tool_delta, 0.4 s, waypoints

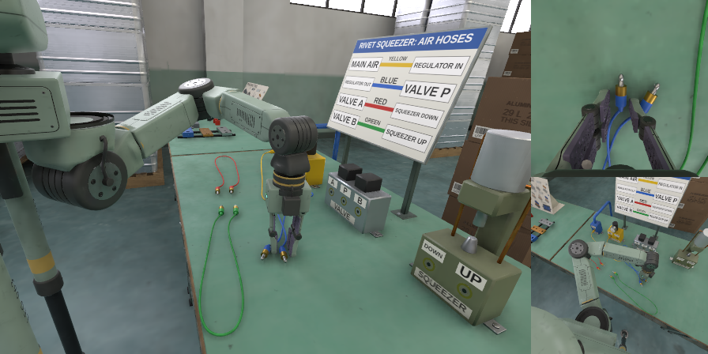R 54 362 496, -1 100 0, -99 0 -12, 27. Base. Camera 382, 2 38 92, 100 -4 0

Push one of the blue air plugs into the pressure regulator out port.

R500500500500500499473 B500500500
